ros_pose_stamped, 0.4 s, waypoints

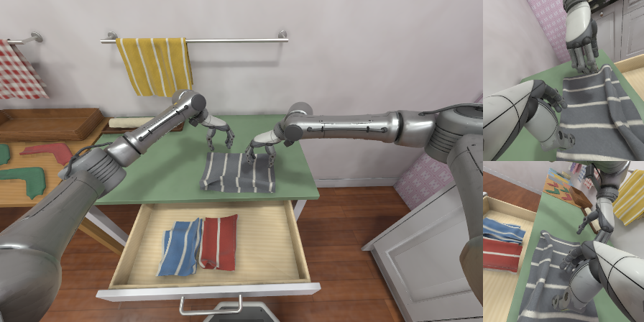R 624 -74 908, -14 -1 -99, 40 91 -6, 55, tips 13 15 134, 25 86 135, 6 86 135, -11 87 132. L 723 89 908, -14 1 -99, -37 93 6, 54, tips 13 -16 134, 25 -86 136, 7 -86 135, -11 -87 131. Base. Head 0 46. Camera 138 0 1424, 69 0 -72, 0 -100 0
right_pose: {position: {x: 0.6242, y: -0.0736, z: 0.9082}, orientation: {x: -0.208, y: -0.976, z: 0.018, w: 0.068}}
right_gripper: {position: 0.0547}
right_thumb: {thumb_x: 0.0128, thumb_y: 0.0154, thumb_z: 0.1339}
right_index: {index_x: 0.0251, index_y: 0.0862, index_z: 0.1353}
right_middle: {middle_x: 0.0062, middle_y: 0.0865, middle_z: 0.1354}
right_ring: {ring_x: -0.0113, ring_y: 0.0869, ring_z: 0.1315}
left_pose: {position: {x: 0.7230, y: 0.0894, z: 0.9076}, orientation: {x: 0.191, y: -0.979, z: -0.017, w: 0.068}}
left_gripper: {position: 0.0543}
left_thumb: {thumb_x: 0.0128, thumb_y: -0.0157, thumb_z: 0.1341}
left_index: {index_x: 0.0247, index_y: -0.0860, index_z: 0.1356}
left_middle: {middle_x: 0.0069, middle_y: -0.0864, middle_z: 0.1353}
left_ring: {ring_x: -0.0113, ring_y: -0.0867, ring_z: 0.1314}
base: {forward: 0.0000, left: 0.0000, turn_left: 0.000}
head: {pan: 0.000, tilt: 0.799}

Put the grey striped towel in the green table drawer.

right_pose: {position: {x: 0.6458, y: -0.0182, z: 0.8786}, orientation: {x: -0.079, y: -0.997, z: 0.006, w: 0.017}}
right_gripper: {position: 0.0617}
right_thumb: {thumb_x: 0.0125, thumb_y: 0.0124, thumb_z: 0.1339}
right_index: {index_x: 0.0252, index_y: 0.0893, index_z: 0.1353}
right_middle: {middle_x: 0.0063, middle_y: 0.0896, middle_z: 0.1354}
right_ring: {ring_x: -0.0113, ring_y: 0.0901, ring_z: 0.1315}
left_pose: {position: {x: 0.7447, y: 0.0368, z: 0.8807}, orientation: {x: 0.039, y: -0.999, z: -0.008, w: 0.020}}
left_gripper: {position: 0.0615}
left_thumb: {thumb_x: 0.0116, thumb_y: -0.0112, thumb_z: 0.1341}
left_index: {index_x: 0.0247, index_y: -0.0905, index_z: 0.1356}
left_middle: {middle_x: 0.0069, middle_y: -0.0895, middle_z: 0.1353}
left_ring: {ring_x: -0.0114, ring_y: -0.0912, ring_z: 0.1314}
base: {forward: -0.0001, left: 0.0000, turn_left: 0.000}
